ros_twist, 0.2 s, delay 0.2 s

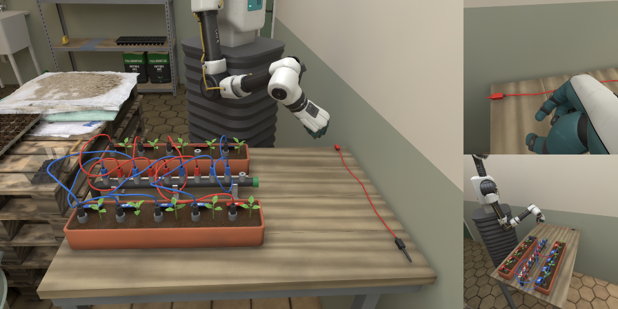R 418 -118 120, -21 47 -86, 97 24 -11, 9, tips 15 29 125, 15 64 126, 7 43 74, -10 40 66, -22 39 59. Base. Camera 794 -971 586, -55 64 -53, 76 65 1

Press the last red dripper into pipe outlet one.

twist: {linear: {x: 0.090, y: 0.172, z: -0.063}, angular: {x: 0.29, y: -0.16, z: 0.67}}
gripper: {position: 0.009}
thumb: {thumb_x: 0.000, thumb_y: 0.000, thumb_z: 0.000}
index: {index_x: 0.000, index_y: 0.000, index_z: 0.000}
middle: {middle_x: 0.000, middle_y: 0.000, middle_z: 0.000}
ring: {ring_x: 0.000, ring_y: 0.000, ring_z: 0.000}
little: {little_x: 0.000, little_y: 0.000, little_z: 0.000}
cmd_vel: {linear: {x: 0.000, y: 0.000}, angular: {z: 0.00}}
